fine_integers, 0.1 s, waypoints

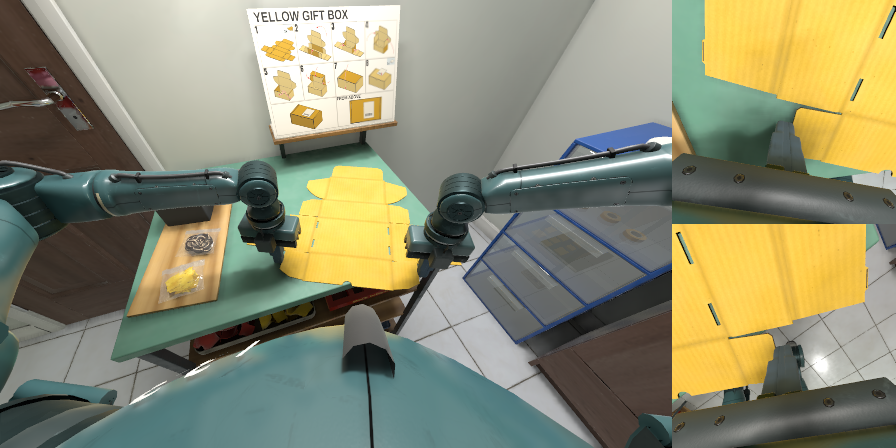R 389 -158 782, -1 0 -100, -1 -100 0, 0. L 393 171 781, -1 2 -100, -1 -100 -2, 0. Base. Head 6 47. Camera 108 8 1217, 68 7 -73, 10 -100 0
38912,-15794,78204,31374,-195,-138,0,39308,17093,78121,-31185,212,176,0,0,0,0,997,8217

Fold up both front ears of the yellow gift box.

38932,-15001,79504,31449,12,-86,0,39388,16311,79521,-31378,89,165,0,-9,-6,0,957,8214
